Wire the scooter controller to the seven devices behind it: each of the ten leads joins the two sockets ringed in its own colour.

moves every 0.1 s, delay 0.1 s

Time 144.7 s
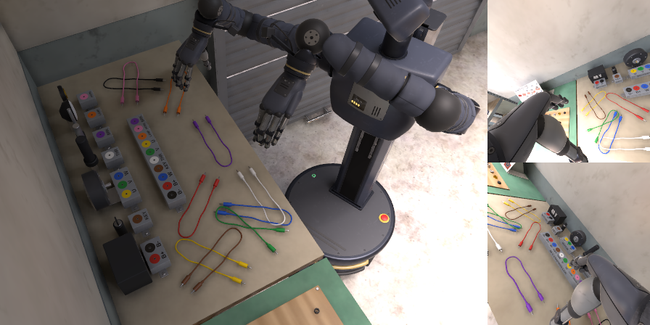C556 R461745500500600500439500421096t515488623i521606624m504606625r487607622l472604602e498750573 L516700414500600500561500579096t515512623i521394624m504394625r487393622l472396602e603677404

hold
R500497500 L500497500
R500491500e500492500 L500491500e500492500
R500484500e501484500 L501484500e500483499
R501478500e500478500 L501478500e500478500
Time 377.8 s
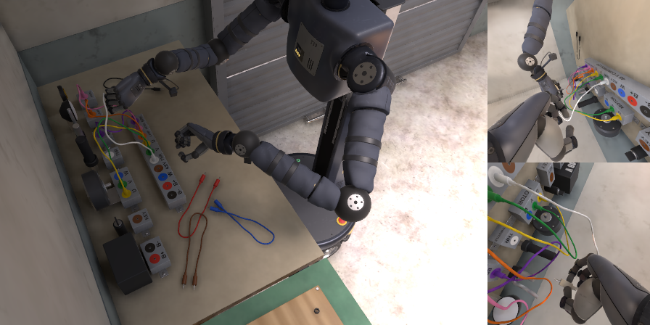C556 R390749471408536512486498401001t519534606i520556608m507545562r489543556l478542551e473765548 L447748424415540467538502407006t517468606i518438608m506456574r490460566l479461559e565739383

R484536473t500509496i501490495e500497484 L450500464499494499500e466491507
R490542482e502501493 L450500465499494499500
R494542490e507506495 L451500465499494500500
R498538495 L452500465499495500500t500503500i499497500
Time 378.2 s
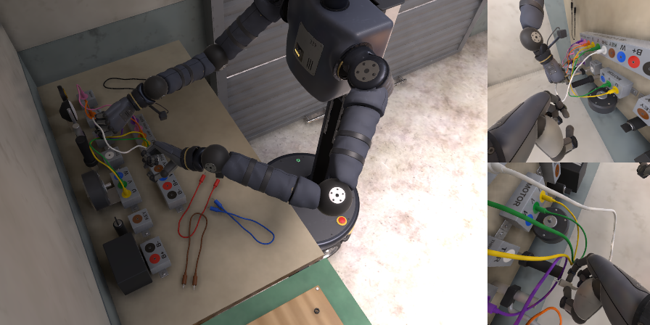C556 R384765460408536512486497401001t518534607i521555609m507545562r489543556l478542551e475765542 L426748407419541459546501411006t517468606i518438608m506457574r490460566l479461560e549734387

R499528498 L456500467499496500500
R500520499 L462500472499496500500
R500514500 L472500480
R500508500 L482501488500499500500
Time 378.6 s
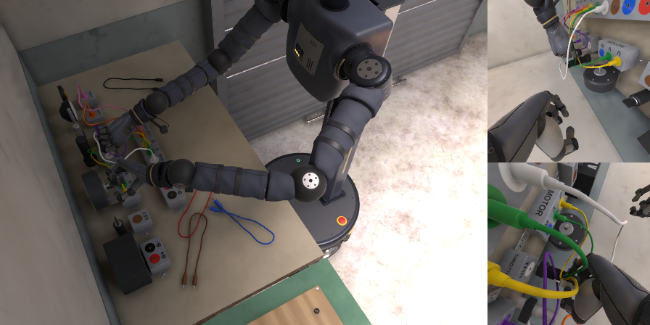C556 R383776459407536511487497401001t518534607i521555609m507545562r489543556l478542551e478767541 L408748393422541453551500414010t517471606i517435608m506456574r490460566l479461560e534730394

R500503500 L492501495
R501501500
hold
L500500500
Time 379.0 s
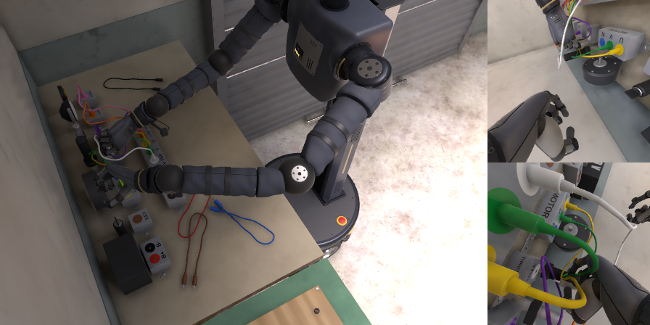C556 R383778459407536511487497401001t518534607i521555609m507545562r489543556l478542551e478767540 L404748391422541453552500414010t517471606i517435608m506456574r490460566l479461560e532730396

hold
hold
hold
hold
hold
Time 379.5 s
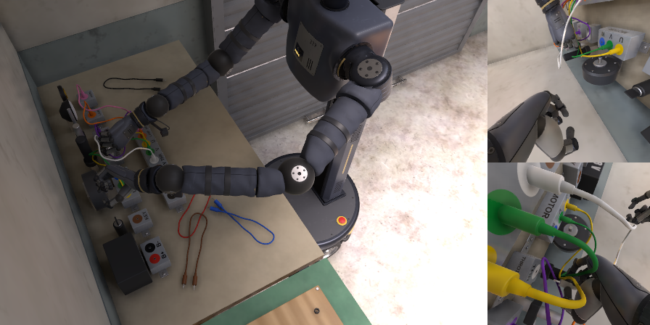C556 R383778459408536511487497401001t518534607i521555609m507545562r489543556l478542551e478767540 L404748391422541453552500414010t517471606i517435608m506456574r490460566l479461560e532730396

hold
hold
hold
hold
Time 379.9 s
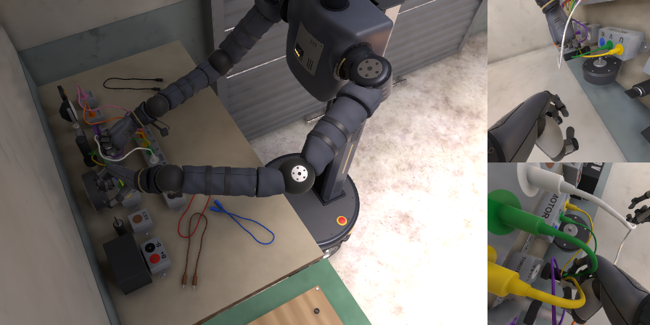C556 R383778459407536511487497401001t518534607i521555609m507545562r489543556l478542551e478767540 L404748391422541453552500414010t517471606i517435608m506456574r490460566l479461560e532730396

hold
R500505500499500501500
R499511500498500501500
R499514500497500500500
R499513500497500500500
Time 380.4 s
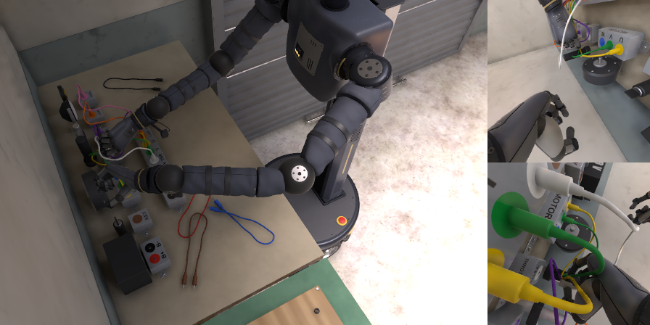C556 R383780459407536511487495401001t518534607i521555609m507545562r489543556l478542551e479768540 L404748391422541453552500414010t517471606i517435608m506456574r490460566l479461560e532730396

R499512500497500501500
R500512500497500501500
R501510500
R500506500
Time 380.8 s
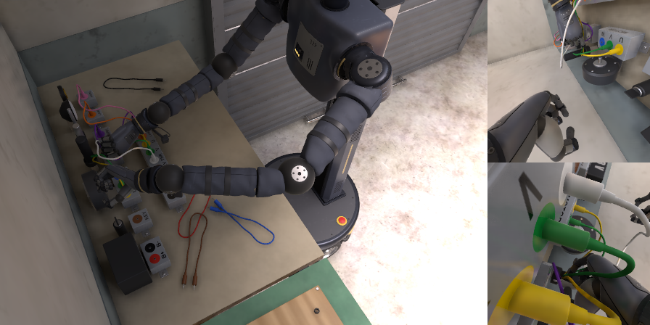C556 R383786459407536509487490401001t518534607i521555609m507545562r489543556l478542551e482770538 L404748391422541453552500414010t517471606i517435608m506456574r490460566l479461560e532730396

R500504500
R501504500
R502505500
R503504500
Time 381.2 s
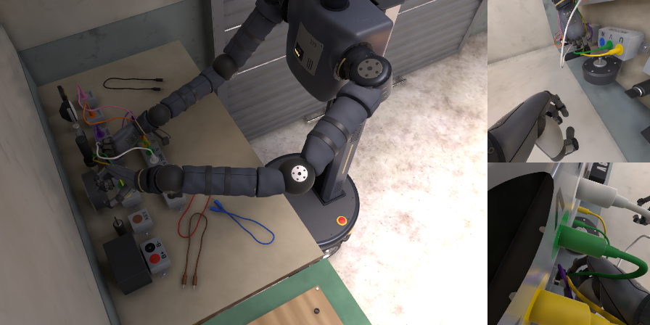C556 R383788459407536509487490401001t518534607i521555609m507545562r489543556l478542551e482770538 L404748391422541453552500414010t517471606i517435608m506456574r490460566l479461560e532730396

R503504501
R502505502
R502505502
hold
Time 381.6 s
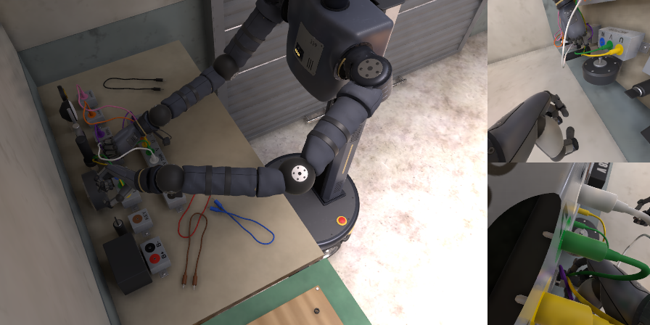C556 R383788459407537509487490401001t517534607i521555609m507545562r489543556l478542551e483771538 L404748391422541453552500414010t517471606i517435608m506456574r490460566l479461560e532730396

hold
hold
R500506501t503518490i501483488m500500502r500500501l501499501
R500507502t504527481i503475479 L500500500
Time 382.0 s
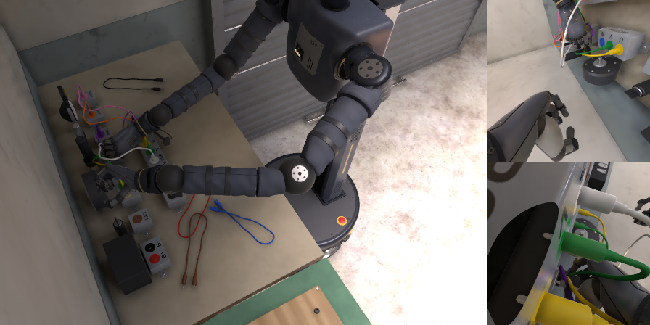C556 R384789459407537509487491401001t517534607i521555609m507545563r489543556l478542551e483771538 L404748391422541453552500414010t517471606i517435608m506456574r490460566l479461560e532730396

R500509503t506531475i505471473m500500501
R500511503t507531475m500500499r500500499
R501513503l500500499
R502516503t507530476i508470472
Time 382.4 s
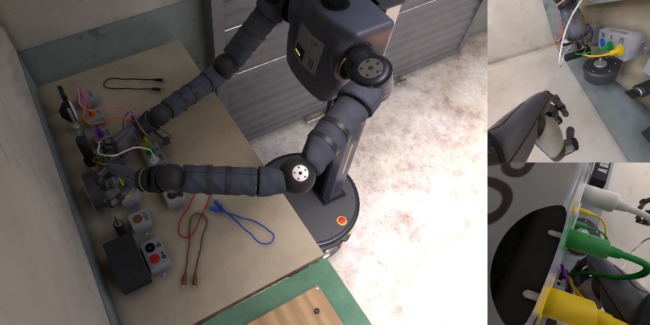C556 R383789459408537509487491401000t516536606i519556609m507545563r490543557l478541552e482770539 L405748391422541453551500414010t517471606i517435608m506456574r490460566l479461560e532730396

R502518502t507530476r500501499
R501520502
R500520503
R500522504
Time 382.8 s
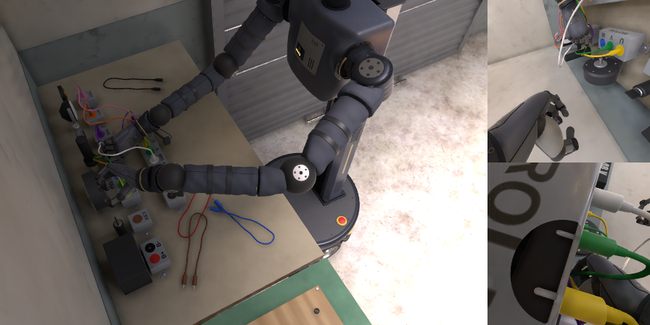C556 R384791460408538507489491401000t514538605i518558609m507545563r490543556l478541551e482770539 L405747391422541453552500414010t517471606i517435608m506456574r490460566l479461560e532730396

R500522504
hold
R500520502
Rt508526479i508466474
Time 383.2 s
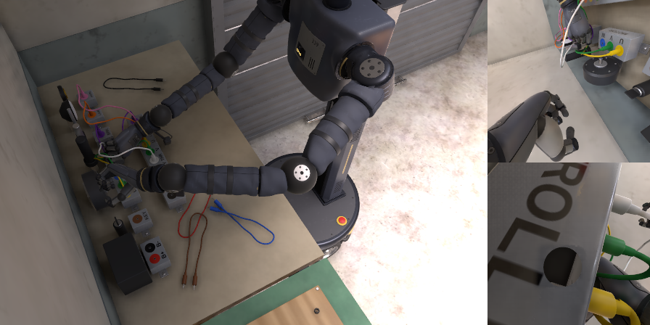C556 R384792460407536507490493401000t514540604i518560608m507545563r490543556l478541551e482770540 L406747391422541453552500414010t517471606i517435608m506456574r490460566l479461560e532730396

hold
hold
hold
hold
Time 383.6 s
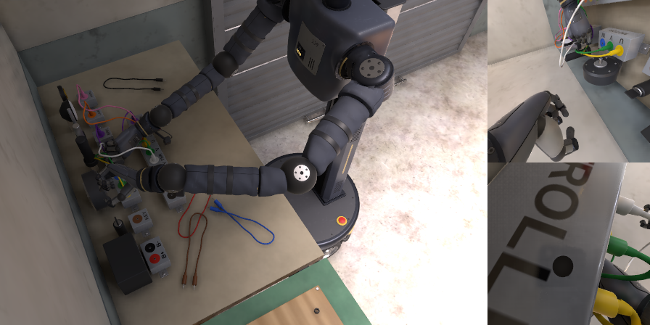C556 R384792460407535507490495401000t514540604i518561608m507545563r490543556l478541551e481770540 L406747391422541453552500414010t517471606i517435608m506456574r490460566l479461560e532730396

R500517498
R500517496
R500518498
R499519499
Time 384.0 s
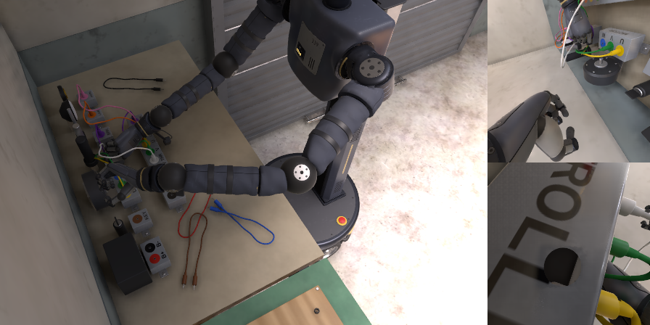C556 R384792460406534508490496401000t513540604i518561608m507545563r490543556l478541551e481770540 L406747391422540453551500414010t517471606i517435608m506456574r490460566l479461560e532730396

R500521500
R501522500
R500523499
R500524498
